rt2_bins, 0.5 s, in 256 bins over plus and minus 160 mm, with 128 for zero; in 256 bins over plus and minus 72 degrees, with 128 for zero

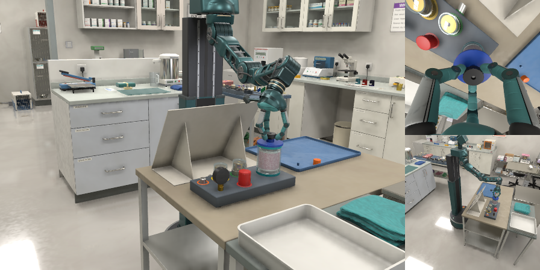R 662 -85 180, 0 1 -100, -21 98 1, 33, tips 0 -24 152, 22 13 152, -22 13 152. Base. Camera 1678 -804 508, -88 40 -26, 41 91 1

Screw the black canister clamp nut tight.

0 128 129 129 129 128 157 188 128 118 132 139 134 132 117 134 132 128 128 128
